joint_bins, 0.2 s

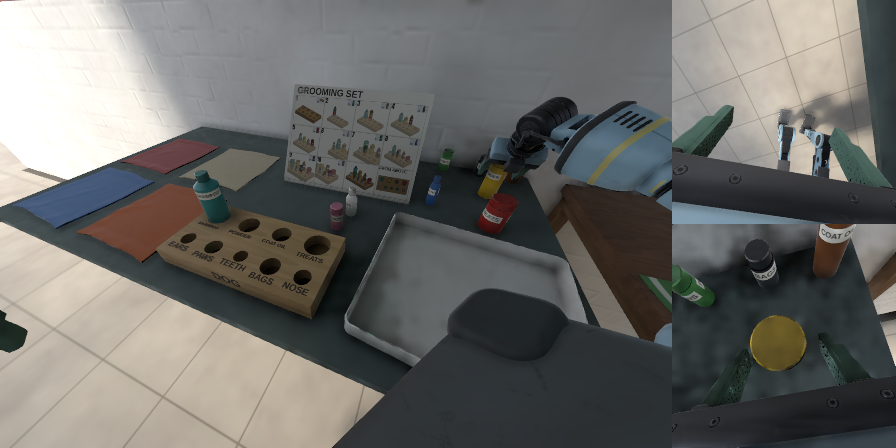R joints 132 98 -92 86 -116 73 -132, 423 -774 83, 29 -47 -83, -84 -54 1, 77. L joints 151 46 -96 109 -68 97 -117, 472 214 180, 0 0 -100, 0 -100 0, 110. Torso joints 294. Base. Head -35 41. Camera 216 -49 403, 61 -44 -66, -58 -81 0

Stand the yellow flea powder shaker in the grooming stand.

124 125 125 121 129 121 126 178 128 128 128 128 128 128 128 255 128 128 128 128 128 128
